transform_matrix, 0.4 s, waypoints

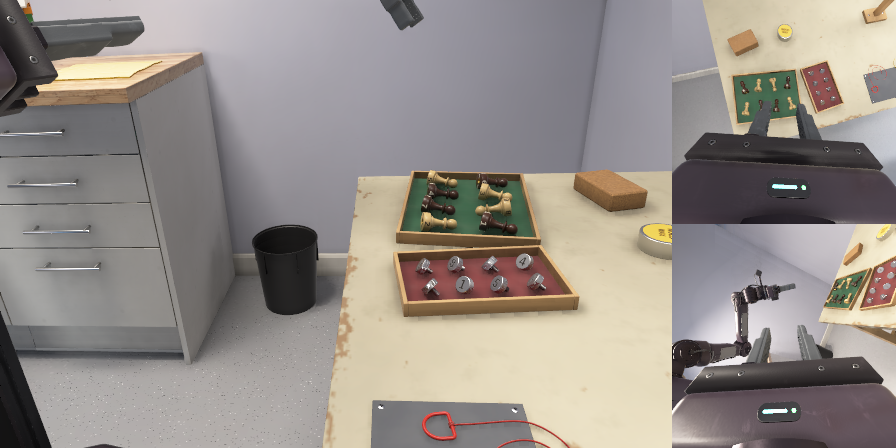R 437 138 343, -31 95 -5, 46 11 -88, 38. L 321 583 289, 54 19 -82, 38 -93 3, 36. Camera 803 -10 350, -67 61 -43, 69 72 -5
right matrix: 0.829 0.465 -0.312 0.437 0.297 0.107 0.949 0.138 0.474 -0.879 -0.049 0.343; gripper: 0.038
left matrix: 0.756 0.376 0.535 0.321 0.323 -0.926 0.195 0.583 0.569 0.025 -0.822 0.289; gripper: 0.036

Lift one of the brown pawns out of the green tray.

right matrix: 0.989 0.007 -0.150 0.452 0.148 0.148 0.978 0.216 0.030 -0.989 0.145 0.387
left matrix: 0.849 0.336 0.407 0.385 0.286 -0.941 0.181 0.583 0.444 -0.037 -0.895 0.347
